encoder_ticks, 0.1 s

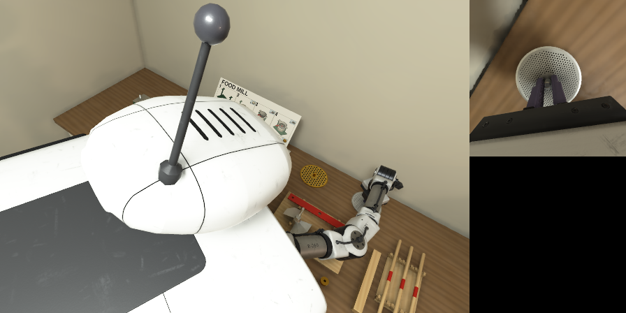R joints 24 71 -77 50 60 -77 -142, 954 1 798, 21 -5 -98, -22 -98 0, 16. Torso joints 678. Base. Camera 77 -182 1786, 38 52 -77, 86 -50 8
2321,2855,1169,2619,2727,1168,433,16,678,0,0,2048

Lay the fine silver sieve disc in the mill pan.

2321,2855,1169,2619,2728,1168,433,0,678,0,0,2048
